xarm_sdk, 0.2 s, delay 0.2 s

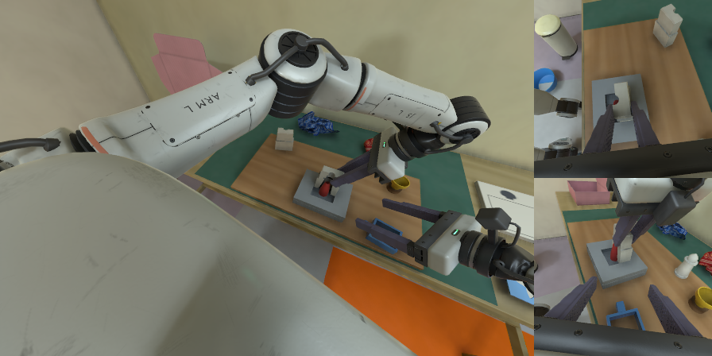R 469 -50 90, 28 76 -58, 94 -35 0, 97. L 505 74 110, -10 49 -87, 98 19 -1, 30. Base. Camera 130 46 510, 49 37 -79, 60 -80 0
right.set_servo_cartesian([469.2, -49.8, 90.2, -179.9, -54.6, 69.6])
right.set_gripper_position(643)
left.set_servo_cartesian([505.4, 74.1, 109.5, -179.6, -30.0, 100.7])
left.set_gripper_position(198)
base.move(0.0, 0.0, 0.0)

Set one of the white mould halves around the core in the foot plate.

right.set_servo_cartesian([469.2, -49.9, 90.2, -179.9, -54.6, 69.6])
left.set_servo_cartesian([505.3, 74.1, 100.0, -179.6, -30.0, 100.7])
left.set_gripper_position(158)
